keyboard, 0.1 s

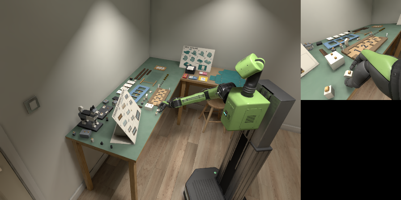R 101 1058 1372, -64 76 -10, -16 0 99, 22, tips 15 21 124, 15 72 125, 6 44 74, -10 40 66. Base. Camera 1072, 1 57 82, 100 -2 0

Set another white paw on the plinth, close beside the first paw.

> s1 x3 thumb 0 4 0 index 0 -4 0
